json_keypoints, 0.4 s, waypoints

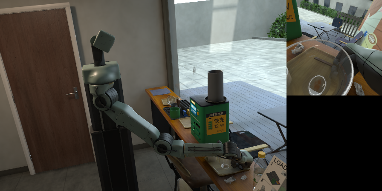R 269 701 7, -36 2 -93, -11 99 6, 0, tips 22 43 129, 25 67 130, 8 53 82, -13 49 73. Base. Camera 1342 6 881, -94 15 -31, 19 98 -11
{"arm": {"points": [312.3, 698.5, 118.7, 269.6, 690.9, 6.3, 267.5, 710.8, 7.6], "thumb": [22.1, 42.7, 128.5], "index": [24.6, 67.2, 130.5], "middle": [8.3, 52.8, 82.1], "ring": [-13.4, 49.0, 72.7]}, "base": [0.0, 0.0, 0.000]}

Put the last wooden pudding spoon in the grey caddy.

{"arm": {"points": [323.8, 698.0, 153.8, 282.7, 690.2, 40.9, 280.5, 710.3, 42.1], "thumb": [22.1, 45.3, 127.5], "index": [24.7, 66.1, 129.3], "middle": [8.2, 52.7, 81.8], "ring": [-13.4, 49.7, 73.1]}, "base": [0.2, 0.0, 0.000]}
